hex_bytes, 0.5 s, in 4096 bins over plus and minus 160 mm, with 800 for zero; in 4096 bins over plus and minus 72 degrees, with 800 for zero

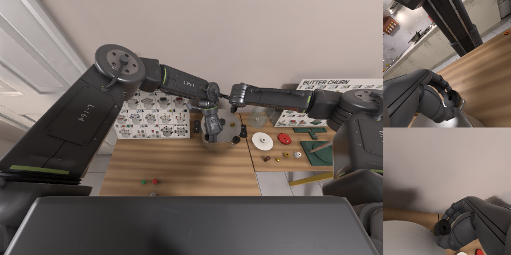R 220 512 435, 0 100 0, 57 0 82, 28, tips 13 17 105, 20 58 105, 5 58 105, -9 35 50, -18 34 46. L 77 513 272, 0 100 0, -32 0 95, 26, tips 10 -20 104, 19 -61 106, 4 -57 104, -9 -36 47, -18 -35 42. Base. Head 0 58. Camera 679, 0 85 53, 100 0 0

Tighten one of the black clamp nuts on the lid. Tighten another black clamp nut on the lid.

7FA7FD80A8057FD25687E7FF7C080280083F80180084980280080080D8008008008097FE8007FA80225B8C07FE8438008027C58007FE7B3804800800800800800800801802801800800
